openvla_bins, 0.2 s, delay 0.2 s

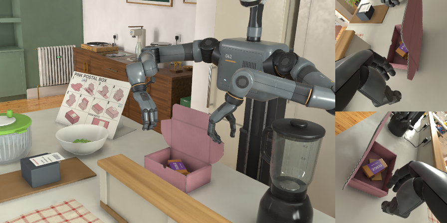R -83 52 1576, -10 91 40, 55 39 -74, 31, tips 17 23 123, 26 69 124, 6 71 124, -15 72 121. L 208 87 1386, 27 90 33, 96 -24 -12, 35, tips 17 -20 124, 26 -72 125, 6 -72 124, -15 -71 121. Base. Camera 1644, 4 -95 -31

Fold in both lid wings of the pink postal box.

136 120 138 138 152 135 86 128 128 128 128 128 128 128 128 128 128 128 128 128 128 128 128 128 128 88 128 129 129 128 127 128 128 128 128 128 128 128 128 128 128
